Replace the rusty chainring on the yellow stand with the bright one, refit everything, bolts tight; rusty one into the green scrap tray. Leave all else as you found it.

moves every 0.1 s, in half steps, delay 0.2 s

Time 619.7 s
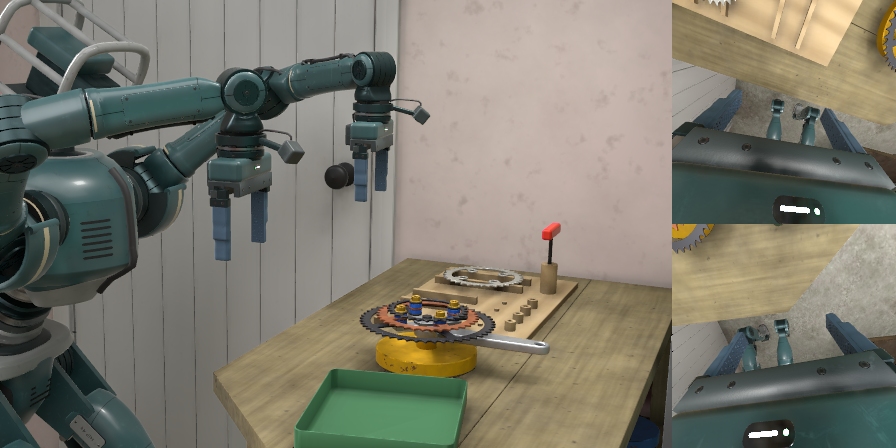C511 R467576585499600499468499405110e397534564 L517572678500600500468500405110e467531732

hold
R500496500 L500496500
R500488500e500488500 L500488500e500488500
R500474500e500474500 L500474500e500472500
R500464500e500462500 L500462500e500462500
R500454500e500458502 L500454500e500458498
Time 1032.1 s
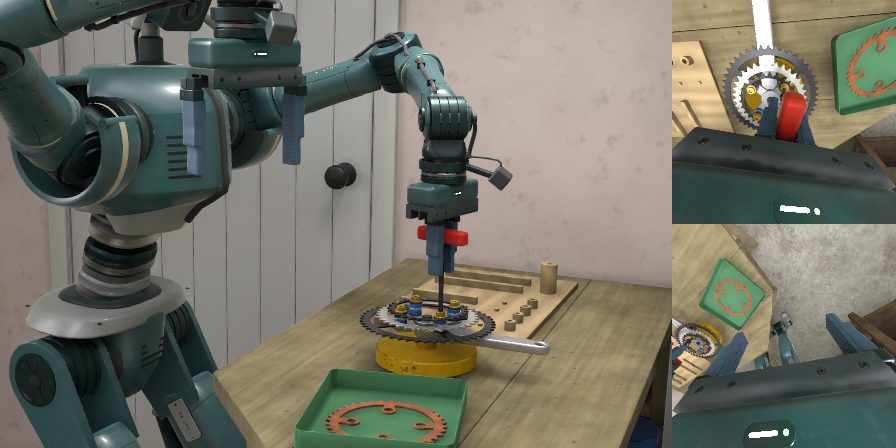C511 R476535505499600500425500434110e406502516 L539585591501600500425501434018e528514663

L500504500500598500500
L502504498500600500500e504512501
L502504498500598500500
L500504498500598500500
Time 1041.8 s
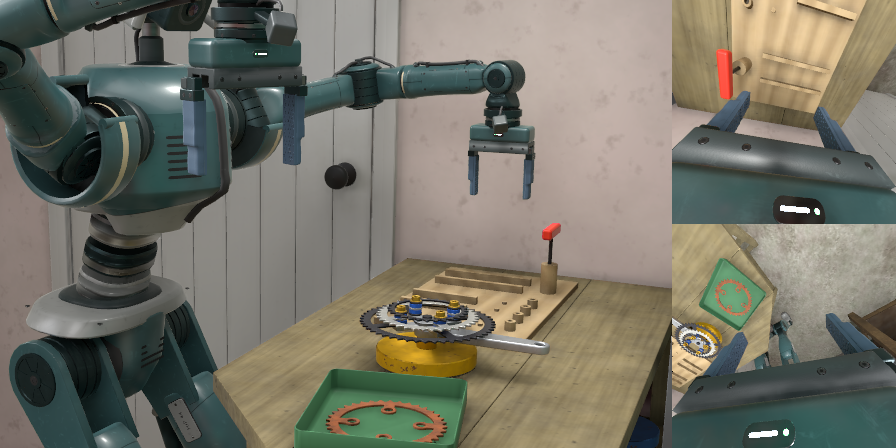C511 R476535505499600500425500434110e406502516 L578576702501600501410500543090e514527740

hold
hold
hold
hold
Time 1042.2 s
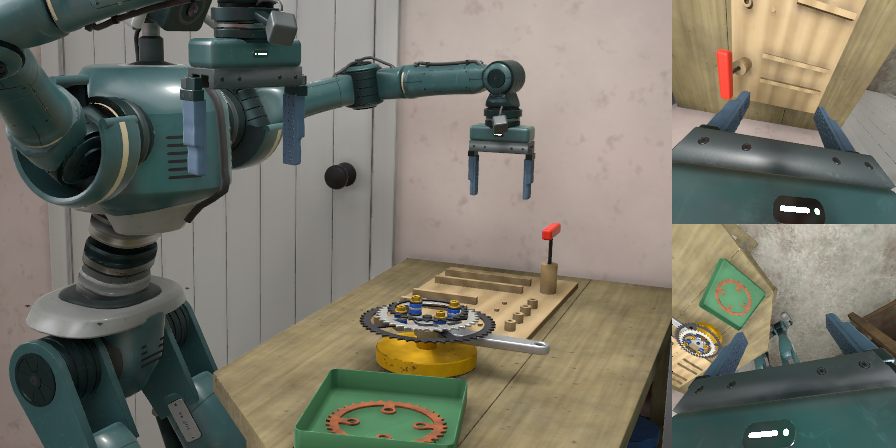C511 R476535505499600500425500434110e406502516 L578576702501600501410500543090e514527740

done
